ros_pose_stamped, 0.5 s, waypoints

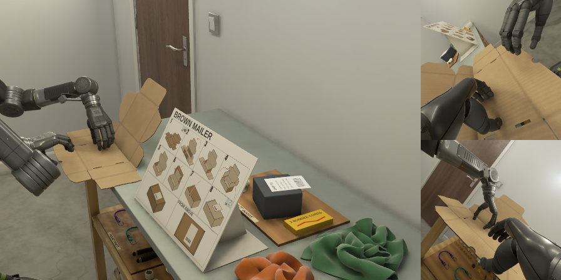R 316 -20 859, 54 18 -82, 78 26 57, 50, tips 15 14 124, 21 79 126, 4 79 125, -12 80 121, -27 82 110. L 470 60 837, 1 0 -100, -6 100 0, 51, tips 16 -14 125, 21 -79 125, 4 -79 125, -13 -80 122, -28 -82 109. Base. Camera 50 -1635 1571, 43 81 -39, 88 -47 -1
right_pose: {position: {x: 0.3162, y: -0.0204, z: 0.8590}, orientation: {x: 0.557, y: 0.776, z: 0.242, w: 0.172}}
right_gripper: {position: 0.0498}
right_thumb: {thumb_x: 0.0149, thumb_y: 0.0144, thumb_z: 0.1245}
right_index: {index_x: 0.0210, index_y: 0.0791, index_z: 0.1256}
right_middle: {middle_x: 0.0042, middle_y: 0.0793, middle_z: 0.1254}
right_ring: {ring_x: -0.0125, ring_y: 0.0801, ring_z: 0.1213}
right_little: {little_x: -0.0274, little_y: 0.0820, little_z: 0.1096}
left_pose: {position: {x: 0.4700, y: 0.0605, z: 0.8375}, orientation: {x: -0.029, y: 1.000, z: -0.002, w: 0.005}}
left_gripper: {position: 0.0508}
left_thumb: {thumb_x: 0.0156, thumb_y: -0.0135, thumb_z: 0.1246}
left_index: {index_x: 0.0213, index_y: -0.0794, index_z: 0.1254}
left_middle: {middle_x: 0.0043, middle_y: -0.0793, middle_z: 0.1249}
left_ring: {ring_x: -0.0127, ring_y: -0.0803, ring_z: 0.1216}
left_little: {little_x: -0.0280, little_y: -0.0816, little_z: 0.1091}
base: {forward: 0.0000, left: 0.0000, turn_left: 0.000}

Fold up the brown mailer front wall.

right_pose: {position: {x: 0.3388, y: -0.0200, z: 0.8352}, orientation: {x: 0.556, y: 0.775, z: 0.244, w: 0.173}}
right_gripper: {position: 0.0500}
right_thumb: {thumb_x: 0.0148, thumb_y: 0.0147, thumb_z: 0.1245}
right_index: {index_x: 0.0210, index_y: 0.0797, index_z: 0.1256}
right_middle: {middle_x: 0.0042, middle_y: 0.0800, middle_z: 0.1249}
right_ring: {ring_x: -0.0125, ring_y: 0.0804, ring_z: 0.1213}
right_little: {little_x: -0.0274, little_y: 0.0819, little_z: 0.1096}
left_pose: {position: {x: 0.4678, y: 0.0617, z: 0.8250}, orientation: {x: -0.028, y: 1.000, z: -0.008, w: 0.002}}
left_gripper: {position: 0.0475}
left_thumb: {thumb_x: 0.0144, thumb_y: -0.0171, thumb_z: 0.1247}
left_index: {index_x: 0.0217, index_y: -0.0797, index_z: 0.1256}
left_middle: {middle_x: 0.0043, middle_y: -0.0795, middle_z: 0.1250}
left_ring: {ring_x: -0.0128, ring_y: -0.0808, ring_z: 0.1216}
